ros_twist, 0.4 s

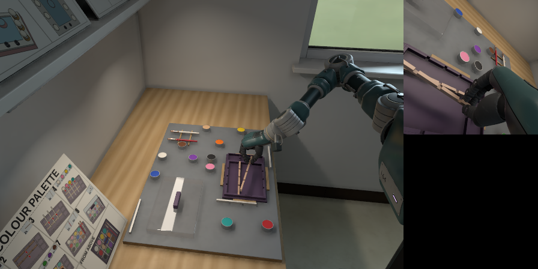R 423 -289 75, 1 -11 -99, 98 -20 3, 0, tips 15 38 124, 23 52 125, 6 53 124, -10 43 56, -22 42 51. Base. Camera 491 600 798, 10 -81 -57, -99 -13 1

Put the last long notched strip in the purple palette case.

twist: {linear: {x: -0.015, y: -0.023, z: -0.051}, angular: {x: -0.03, y: -0.12, z: 0.33}}
gripper: {position: 0.000}
thumb: {thumb_x: 0.000, thumb_y: 0.000, thumb_z: 0.000}
index: {index_x: 0.000, index_y: 0.000, index_z: 0.000}
middle: {middle_x: 0.000, middle_y: 0.000, middle_z: 0.000}
ring: {ring_x: 0.000, ring_y: 0.000, ring_z: 0.000}
little: {little_x: 0.000, little_y: 0.000, little_z: 0.000}
cmd_vel: {linear: {x: 0.000, y: 0.000}, angular: {z: 0.000}}
